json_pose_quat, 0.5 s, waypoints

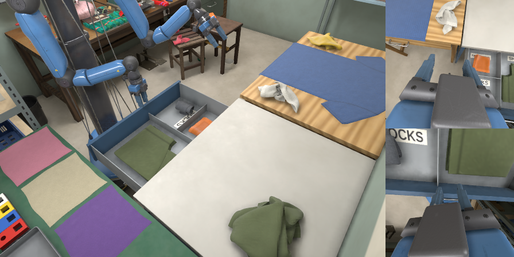R 357 20 182, 17 -3 -99, 24 -97 7, 36. L 553 451 406, 71 7 -71, -3 -99 -12, 70. Base. Camera 1224 -615 1047, -44 53 -72, 79 61 -3
{"right": {"position": [0.357, 0.020, 0.182], "rotation": [0.024, 0.989, 0.124, 0.083], "gripper": 0.036}, "left": {"position": [0.553, 0.451, 0.406], "rotation": [0.051, -0.923, 0.037, -0.380], "gripper": 0.070}, "base": [0.000, 0.000, 0.000]}

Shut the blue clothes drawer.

{"right": {"position": [0.307, 0.006, 0.182], "rotation": [0.050, 0.906, 0.409, 0.098]}}
